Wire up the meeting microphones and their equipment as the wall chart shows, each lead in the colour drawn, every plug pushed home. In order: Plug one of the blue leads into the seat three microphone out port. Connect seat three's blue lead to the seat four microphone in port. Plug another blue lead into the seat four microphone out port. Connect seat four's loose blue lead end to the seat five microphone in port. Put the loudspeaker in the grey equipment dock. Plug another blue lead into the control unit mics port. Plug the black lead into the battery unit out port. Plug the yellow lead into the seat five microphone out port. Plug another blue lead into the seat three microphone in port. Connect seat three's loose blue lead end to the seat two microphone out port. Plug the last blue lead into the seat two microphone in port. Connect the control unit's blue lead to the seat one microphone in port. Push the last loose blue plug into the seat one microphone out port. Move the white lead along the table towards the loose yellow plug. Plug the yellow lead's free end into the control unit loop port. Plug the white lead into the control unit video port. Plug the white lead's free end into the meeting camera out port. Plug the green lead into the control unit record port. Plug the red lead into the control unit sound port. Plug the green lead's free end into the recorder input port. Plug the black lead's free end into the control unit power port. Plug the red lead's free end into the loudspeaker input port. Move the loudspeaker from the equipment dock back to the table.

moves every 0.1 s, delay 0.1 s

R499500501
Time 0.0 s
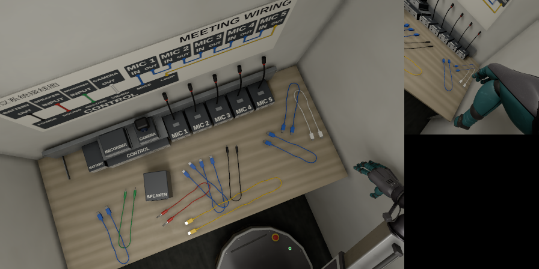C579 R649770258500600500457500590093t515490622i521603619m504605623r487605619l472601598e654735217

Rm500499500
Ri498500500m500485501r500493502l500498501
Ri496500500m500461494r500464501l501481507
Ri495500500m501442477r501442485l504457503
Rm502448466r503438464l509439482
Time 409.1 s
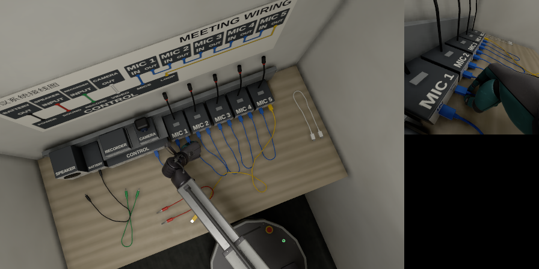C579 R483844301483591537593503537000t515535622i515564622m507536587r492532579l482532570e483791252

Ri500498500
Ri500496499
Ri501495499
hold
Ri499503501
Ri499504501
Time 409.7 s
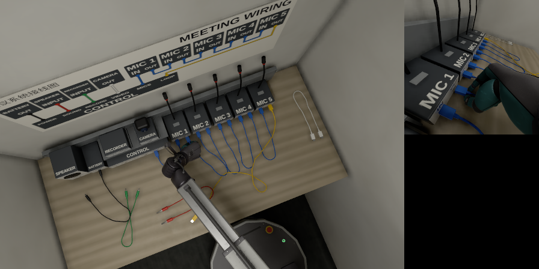C579 R483844301483591537593503537000t515535622i516560622m507536587r492532579l482532570e483791252

hold
Ri500498500
Ri500496499
Ri501495499
hold
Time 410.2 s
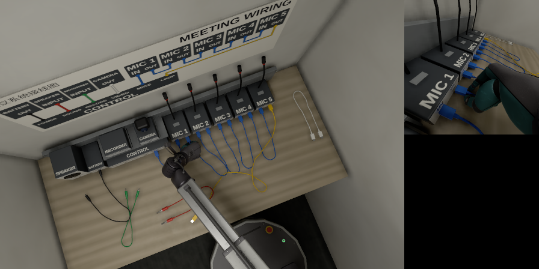C579 R483844301483591537593503537000t515535622i516561622m507536587r492532579l482532570e483791252

R500500501i499503501
R499500503i499504501
R498500504
R498500504i500498500
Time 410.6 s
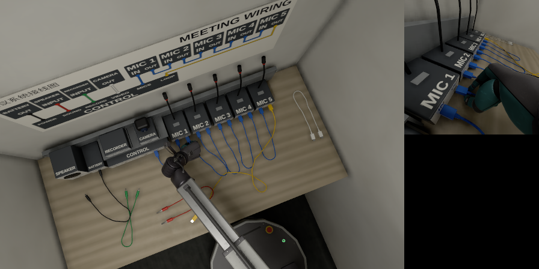C579 R482844302483591537593503537000t515535622i516563622m507536587r492532579l482532570e483791253

R498500503t501504499
R499500504t502512496i502488497m500499497r500499496l501499498
R499500504t503519493i503481495m500498496l501499496
R499500505t504523490i504475492m500498496r500499496
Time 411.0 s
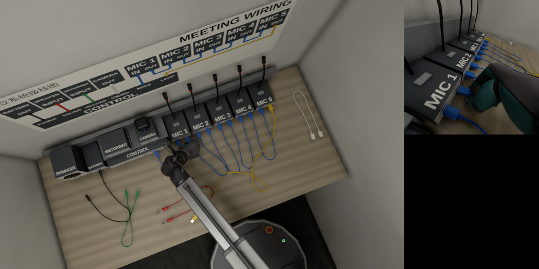C579 R482844303483591537593503537000t514536622i516563622m507535585r492531577l483532568e482791254

R498501505t505525488i505473490m500498496r500499496l502499496
R498501506t506528486i506470489m500498496r500499496l501499496
Rt507528485i506469487m500498496r500499496
Rm500499496r500499496l501499496
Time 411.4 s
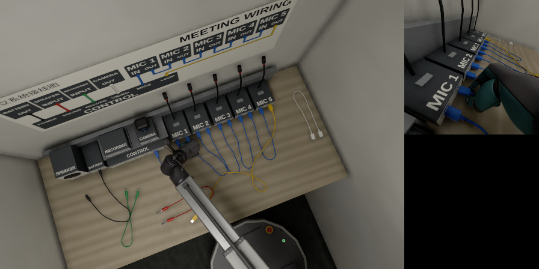C579 R482844304483591537593503536000t513537621i516562622m507533581r492530572l483531563e482791255

Rm500499496r500499496l501500496
Ri506470488m500499496r500499496
Rt505524489i504475491
Rt502509497i502490498m500500501r500500501l500500501
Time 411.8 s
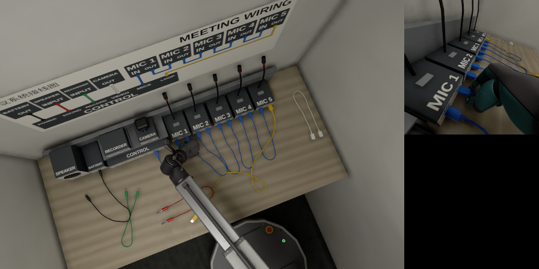C579 R481844304483591537593503536000t514537621i516562622m507532577r492529569l484530559e482791255

R500501502t500499500i499500500
Ri498500500
Ri499501500l500500501
R501500501t501500500l500500501
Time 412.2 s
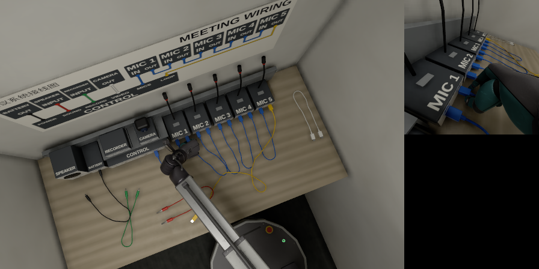C579 R481844304483591537593503537000t513534622i516564623m507532578r492529570l483530561e482791255

R501499500t501498500i499502500
R502494498t501492500i499507500m500501503r500501502l500500502
R503488495t502489500i499508500m500502505r500501503l500500504
R504483493t501492500m500503505l499502507
R504482493t501497500i500502500m500503504r499501503
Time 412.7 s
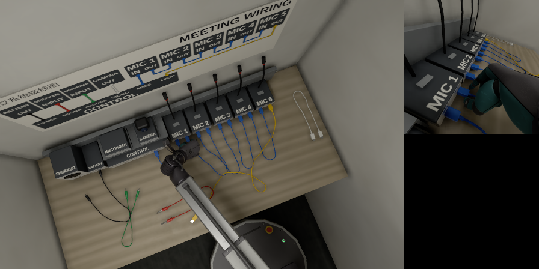C579 R482841302483591537593503537011t515526622i515571623m507534582r492530573l483530563e483788253

R503488496m500501503r499501503l499501505
R501495499i500498500m500501503r499501503l500501502
Rr500501502l500501502
Rl500501502
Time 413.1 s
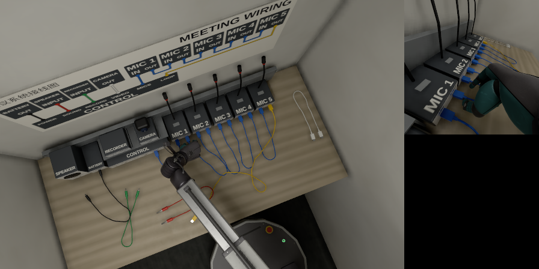C579 R483836301483591537593503537013t515525622i515571623m507536586r491531577l482532568e483785251

R501500499r500500501
R505497490
R509492479
R511490474
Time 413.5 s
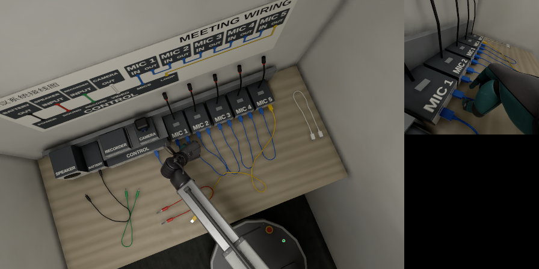C579 R484835298483591537593503537013t515525622i515570623m507536587r491532578l482532570e485783247

R509491476
R506494485
hold
hold
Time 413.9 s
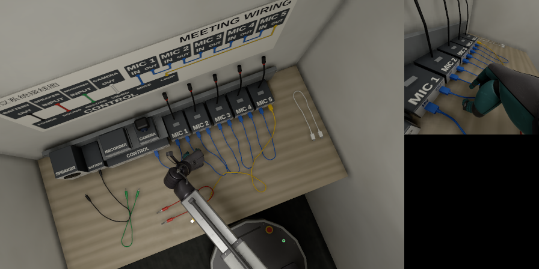C579 R487832290483591537593503537013t515525622i515570623m507536587r491531578l481532570e488781241

hold
hold
Rt500497501i500504500
Rt500487502i500515499
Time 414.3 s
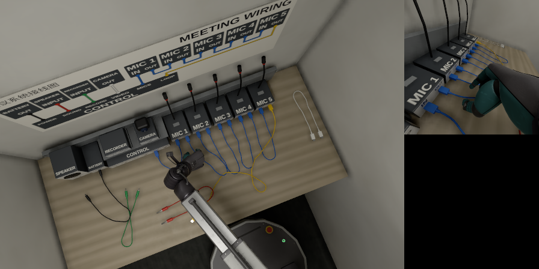C579 R487832290483591537593503537014t515525622i515571623m507536587r491531578l481532570e488781241

Rt500475502i500526498
Rt501474500i501528495
Rt500476498i501520496
Rt500486498
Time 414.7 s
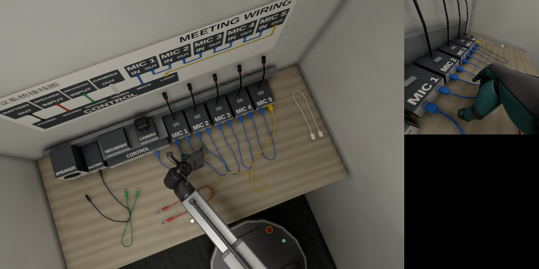C579 R487832290483591537593503537056t515497623i516600620m507536587r491531578l481532570e488781241

hold
hold
R513499502t500501500i500499501
R527497503t500505500i500496501
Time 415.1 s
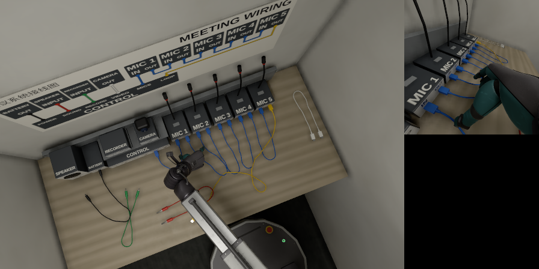C579 R487832290483591537593503537065t515490622i516603619m507536587r491531578l481532570e488781241

R540496504500501500500t500508500i499493502
R547497506t500510500i499491503
R552499506499501499500t500510499
R555500506499501499500t500510494i500493500
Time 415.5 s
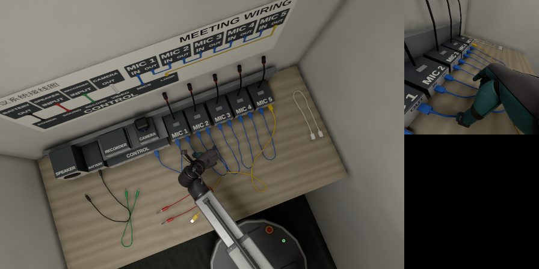C579 R507831292483592537593503536049t515501622i515594621m507536587r491531578l481532570e506779242

R555500506499502499500t500511488i500492494
R556500507t500510487i500490489
R556500507500502499500t501510489i501490484
R555500506500502499500t501510493i501490489
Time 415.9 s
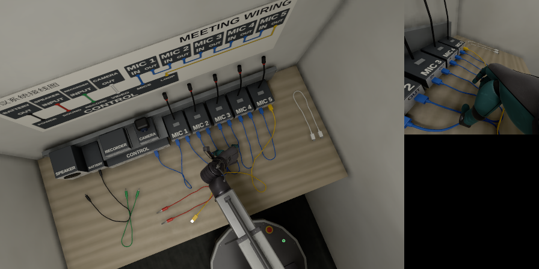C579 R530831295485592536594502534030t516514609i515582612m507536587r491531578l481532570e525779244

R555500506t502510495i502490494
R555500507499501499500t501510497i501489498
R556500507499502498500t501505498i501494499
R555500506t500504499i501494499
